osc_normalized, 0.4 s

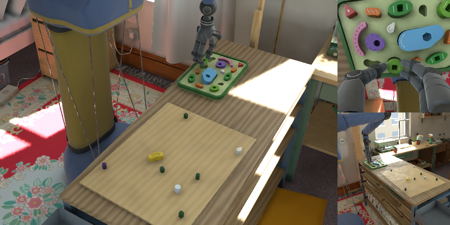R 496 207 59, 0 0 -100, -5 -100 0, 34, tips 0 -29 176, 15 28 177, -15 27 178. Base. Camera 1455 -1329 1185, -47 62 -63, 79 61 1

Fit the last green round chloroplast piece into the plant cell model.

[0.003, 0.000, -0.057, -0.007, 0.013, 0.000, 0.75, 0.000, 0.000, 0.000, 0.000, 0.000, 0.000, 0.000, 0.000, 0.000, 0.000, 0.000, 0.000]
